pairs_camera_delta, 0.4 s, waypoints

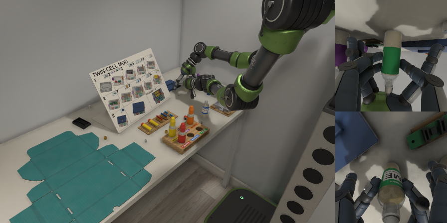R 115 -151 1454, -4 82 57, 96 -13 26, 126, tips 0 -75 146, 12 74 147, -12 74 146. L 116 -172 1434, -11 -15 98, -99 4 -10, 25, tips 0 21 145, 12 -21 146, -12 -20 146. Base. Camera 1545, 3 -82 -57

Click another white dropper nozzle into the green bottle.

R: position x=+2 y=-32 z=-21 rotation rx=-0.5 ry=+0.3 rz=-0.6 grip=-24 thumb thumb_x=+0 thumb_y=+15 thumb_z=+0 index index_x=+0 index_y=-16 index_z=+0 middle middle_x=+0 middle_y=-17 middle_z=+0 | L: position x=-1 y=-2 z=-2 rotation rx=+0.0 ry=+0.1 rz=-0.1 grip=-15 thumb thumb_x=+0 thumb_y=-15 thumb_z=-5 index index_x=+0 index_y=+12 index_z=-4 middle middle_x=+0 middle_y=+11 middle_z=-4 | base forward=+0 left=+0 turn_left=+0.0
